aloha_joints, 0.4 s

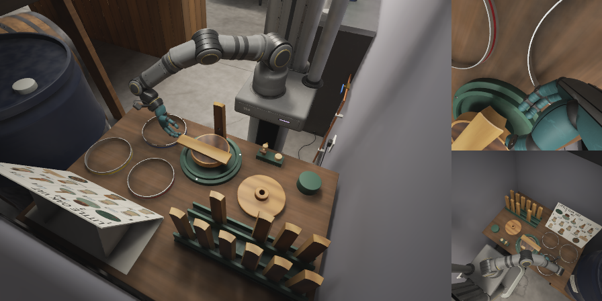R joints 40 70 -30 67 55 96 20, 377 -253 866, 19 98 -9, -1 -9 -100, 33, tips 13 17 104, 20 63 105, 5 62 105. Torso joints 575. Base. Camera 892 181 1557, -57 -25 -78, -42 91 2
[0.698, 1.219, -0.516, 1.170, 0.961, 1.683, 0.350, 0.41, 0.013, 0.017, 0.104, 0.020, 0.063, 0.105, 0.005, 0.062, 0.105, 0.575, 0.000, 0.000, 0.000]

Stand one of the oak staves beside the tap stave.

[0.681, 1.227, -0.527, 1.185, 0.977, 1.672, 0.340, 0.41, 0.013, 0.016, 0.104, 0.020, 0.063, 0.105, 0.005, 0.062, 0.105, 0.575, 0.000, 0.000, 0.000]
